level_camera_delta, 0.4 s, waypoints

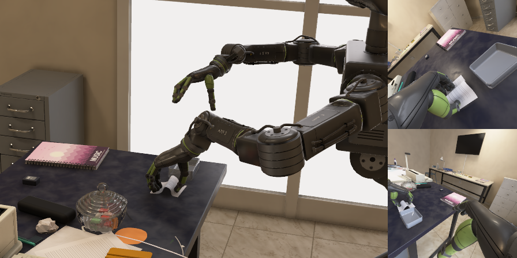R 30 618 1904, -12 83 -54, -94 -27 -19, 96, tips 15 -12 123, 21 106 124, 4 106 125, -13 107 122, -28 104 102. L -32 742 1553, -1 100 0, 94 1 -34, 35, tips 18 -30 123, 21 -80 125, 4 -80 125, -13 -81 121, -27 -83 109. Camera 756, 1 35 94, 100 -4 0

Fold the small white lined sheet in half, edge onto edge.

R500500500 L501503500500500500510t498510502i500499500m500500500r500500500l500500500
